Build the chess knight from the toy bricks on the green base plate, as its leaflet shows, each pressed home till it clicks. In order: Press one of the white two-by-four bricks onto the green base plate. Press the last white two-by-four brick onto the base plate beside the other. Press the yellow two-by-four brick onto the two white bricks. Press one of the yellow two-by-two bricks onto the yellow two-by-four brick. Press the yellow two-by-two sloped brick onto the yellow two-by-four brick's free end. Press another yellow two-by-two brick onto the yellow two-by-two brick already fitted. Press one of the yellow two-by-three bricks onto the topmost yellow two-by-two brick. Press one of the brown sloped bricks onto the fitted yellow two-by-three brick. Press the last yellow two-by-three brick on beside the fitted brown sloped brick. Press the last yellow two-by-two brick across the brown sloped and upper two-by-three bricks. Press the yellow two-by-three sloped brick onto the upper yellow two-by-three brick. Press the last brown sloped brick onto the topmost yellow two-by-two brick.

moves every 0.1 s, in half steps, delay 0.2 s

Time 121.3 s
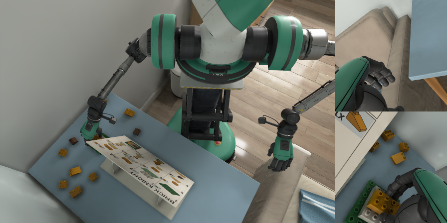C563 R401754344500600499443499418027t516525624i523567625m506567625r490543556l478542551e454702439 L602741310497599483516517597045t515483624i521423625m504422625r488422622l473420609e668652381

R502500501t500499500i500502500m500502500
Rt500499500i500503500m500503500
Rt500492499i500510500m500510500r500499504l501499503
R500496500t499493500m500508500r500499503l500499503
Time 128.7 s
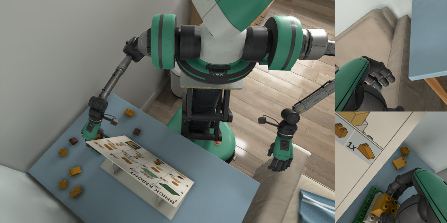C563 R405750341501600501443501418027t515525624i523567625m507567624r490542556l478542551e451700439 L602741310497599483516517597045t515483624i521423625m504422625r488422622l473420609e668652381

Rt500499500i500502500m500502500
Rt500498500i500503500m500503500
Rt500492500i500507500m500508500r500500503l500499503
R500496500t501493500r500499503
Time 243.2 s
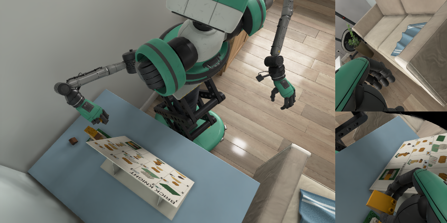C563 R413724359499600499589500454026t515525624i524566625m506566625r490542556l478541551e453694416 L628741383510599486444517581045t515483624i521423625m504422625r488422622l473420609e626652480

R499500498 B500501498
R500500496 B501501497
R501500493500498500500 B501501496
R500500491 B502501494
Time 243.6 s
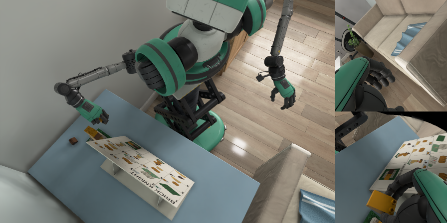C563 R413724359499600499589500454026t514526624i524566625m506566625r490543556l478541551e453694416 L628741382510599486445517581045t515483624i521423625m504422625r488422622l473420609e627652479

R499500489500496500500 B502502493
R500498487500496500500 B502503492
R499498485500496500500 B502503491
R499498485500496500500 B503503489
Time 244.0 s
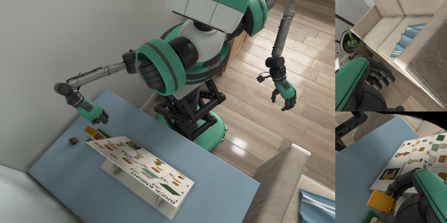C563 R413724359499600499589500454026t514526624i524566625m506566625r490543556l478541551e453694416 L628741380509599486446517582045t515483624i521423625m504422625r488422622l473420609e629652477

R499500482500496500500 B503503488
R498500480500494500500 B503504487
R500500479500494500500 B504504486
R499500478500494500500 B504504485
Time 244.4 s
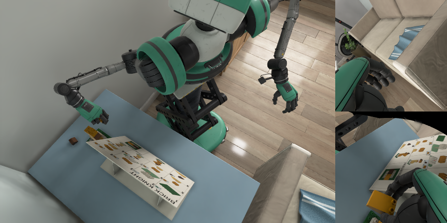C563 R413724359499600499589500454026t514526624i524566625m506566625r490543556l478541551e452695416 L629741377509599485449517584045t515483624i521423625m504422625r488422622l473420609e633652473

R499498475500494500500 B504505484
R498500473500494500500 B505505483
R499500472498492501500 B505505482
R500500471498492501500 B505506481
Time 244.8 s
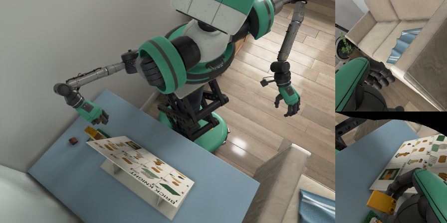C563 R413724359500600499589500454026t514526624i524566625m506566625r490543556l478541551e451695416 L630741372508599485453517586045t515483624i521423625m504422625r488422622l473420609e639652467

R499498469500492500500 B505506481
R498498470500492500500 B505506480
R499500467500492500500 B505506479
R498500467500492500500 B506507478
